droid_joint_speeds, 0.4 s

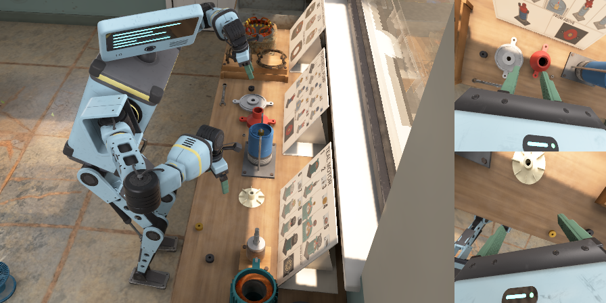R joints 127 64 -102 133 -90 79 33, 391 -250 148, 9 8 -99, 58 -82 -2, 107. L joints 112 66 -70 129 -100 97 67, 449 297 231, 34 4 -94, 11 -99 0, 43. Torso joints 417. Base. Camera 581 -1389 1360, -10 72 -68, 99 13 0

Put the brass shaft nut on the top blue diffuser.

[-0.17, 0.59, -0.23, 0.08, -0.25, -0.01, -0.31, 0.03, 0.03, 0.00, -0.02, 0.00, 0.01, -0.01, 0.00, 0.61, -0.002, 0.000, 0.000, 0.000]
